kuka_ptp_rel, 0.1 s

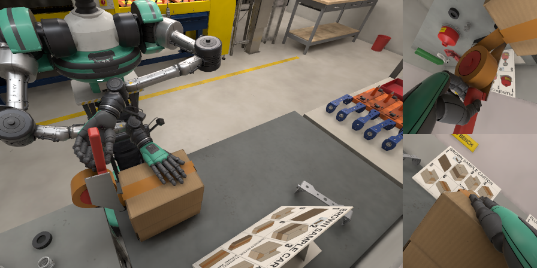R joints 61 20 -100 102 -10 -69 95, 465 81 130, 45 12 -89, 86 22 46, 30, tips 56 104 74, 27 143 97, 5 153 102, -17 145 97, -41 125 83. L joints 89 26 -100 117 13 -52 -41, 495 -103 357, 98 -16 7, 8 75 65, 12, tips 28 -44 121, 17 -76 125, 5 -66 125, -12 -62 121, -28 -66 109. Torso joints 411. Base. Camera 895 -70 796, -60 39 -70, 49 87 7

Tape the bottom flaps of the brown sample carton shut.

R: GRIP(27.9)
L: PTP_REL {A1 -1.50, A2 0.19, A3 1.08, A4 -0.02, A5 -1.60, A6 0.17, A7 2.87}
L: GRIP(0.2)
